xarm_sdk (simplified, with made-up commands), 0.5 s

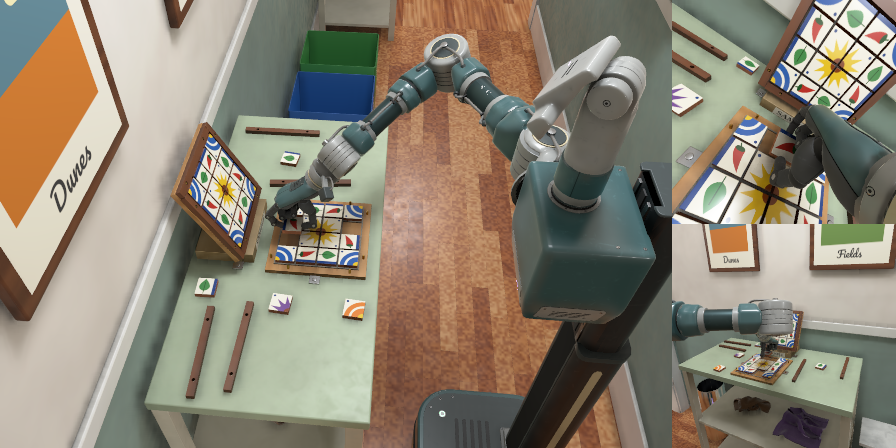R 550 -225 46, 0 15 -99, 100 2 0, 25, tips 16 20 107, 16 74 107, 6 45 63, -10 43 56, -22 42 51. Base. Camera 357 698 1105, 7 -67 -74, -100 -9 0
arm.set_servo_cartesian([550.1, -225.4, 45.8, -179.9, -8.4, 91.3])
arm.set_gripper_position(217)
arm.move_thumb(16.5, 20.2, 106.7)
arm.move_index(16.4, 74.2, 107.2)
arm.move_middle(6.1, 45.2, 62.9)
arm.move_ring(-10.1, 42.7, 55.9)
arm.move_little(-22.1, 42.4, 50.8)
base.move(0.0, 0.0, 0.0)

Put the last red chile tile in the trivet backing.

arm.set_servo_cartesian([559.5, -260.2, 34.2, -180.1, -8.0, 90.2])
arm.set_gripper_position(83)
arm.move_thumb(17.2, 30.0, 104.3)
arm.move_index(18.1, 64.3, 104.2)
arm.move_middle(6.1, 44.5, 62.5)
arm.move_ring(-10.2, 43.0, 55.8)
arm.move_little(-21.7, 42.4, 50.7)
